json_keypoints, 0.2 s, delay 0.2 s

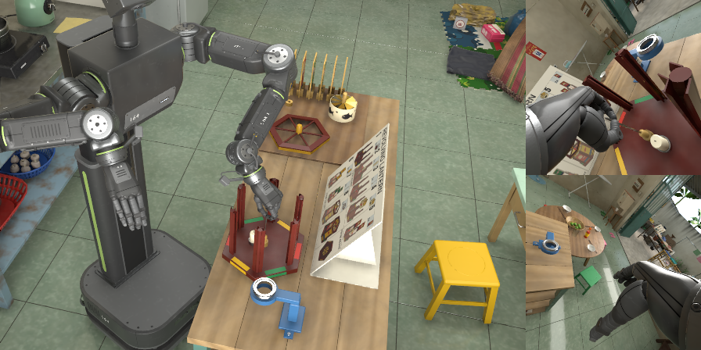R 432 -341 1199, 0 0 -100, 94 -34 -1, 81, tips 13 -10 103, 18 89 104, 3 90 105, -11 90 102, -24 88 86. L 554 12 974, 7 7 -100, -99 9 -6, 0, tips 15 -32 90, 16 -44 92, 5 -37 52, -8 -36 47, -19 -35 43. Base. Camera 1157 -877 2102, -43 61 -67, 79 62 6
{"right": {"points": [432.6, -341.5, 1318.8, 384.8, -323.9, 1199.1, 479.4, -358.0, 1198.5], "thumb": [12.6, -10.4, 103.3], "index": [17.7, 89.0, 104.3], "middle": [3.3, 89.6, 105.3], "ring": [-10.5, 89.9, 102.2], "little": [-23.7, 87.9, 85.8]}, "left": {"points": [545.6, 3.7, 1093.0, 544.2, 13.1, 972.9, 564.0, 11.2, 974.2], "thumb": [14.8, -32.2, 89.7], "index": [15.8, -44.0, 91.6], "middle": [5.4, -37.4, 52.3], "ring": [-8.2, -36.3, 47.1], "little": [-18.5, -35.4, 42.8]}, "base": [0.0, 0.0, 0.000]}

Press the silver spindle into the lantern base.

{"right": {"points": [432.7, -340.9, 1319.0, 384.9, -323.6, 1199.2, 479.5, -357.6, 1198.8], "thumb": [12.5, -10.3, 103.3]}, "left": {"points": [545.5, 4.4, 1101.1, 544.0, 13.9, 981.0, 564.0, 12.0, 982.3], "thumb": [14.8, -36.6, 87.8], "index": [16.8, -39.7, 89.2], "middle": [5.4, -37.4, 53.8], "ring": [-8.2, -36.4, 46.9], "little": [-18.3, -35.4, 42.8]}}
